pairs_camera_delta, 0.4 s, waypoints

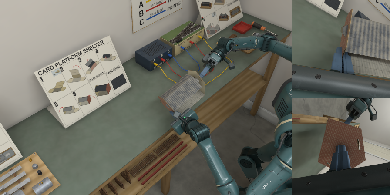R 245 -88 1260, -62 77 -13, -1 -17 -99, 0. L 121 68 1229, -40 -33 85, 76 -64 11, 1. Base. Camera 1894, -2 -70 -71

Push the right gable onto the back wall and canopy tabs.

R: position x=-9 y=+5 z=-3 | L: position x=+0 y=+0 z=+0 rotation rx=-0.1 ry=+0.0 rz=+0.2 grip=+2 | base forward=+0 left=+0 turn_left=+0.0
